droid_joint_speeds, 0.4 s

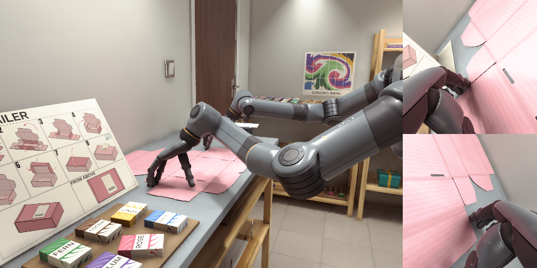R joints 44 37 -36 80 38 -65 2, 720 -223 879, 7 -25 -96, 88 48 -6, 96, tips 17 -13 122, 29 107 123, 6 107 125, -18 107 121. L joints 45 33 -42 83 19 -86 48, 684 213 879, -12 22 -97, -97 -22 7, 96, tips 17 13 122, 29 -108 123, 6 -107 125, -18 -107 121. Torso joints 633. Base. Camera 209 938 1240, 45 -86 -24, -89 -46 -1

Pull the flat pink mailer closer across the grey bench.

[-0.37, 0.29, 0.10, 0.64, 0.00, -0.12, 0.18, 0.00, 0.000, 0.000, 0.000, 0.000, 0.000, 0.000, 0.000, 0.000, 0.000, 0.000, 0.000, 0.000, -0.41, 0.34, 0.12, 0.74, 0.15, 0.14, -0.42, 0.00, 0.000, 0.000, 0.000, 0.001, 0.003, 0.001, 0.000, 0.000, 0.000, 0.000, 0.000, 0.000, -0.004, 0.000, 0.000, 0.000]
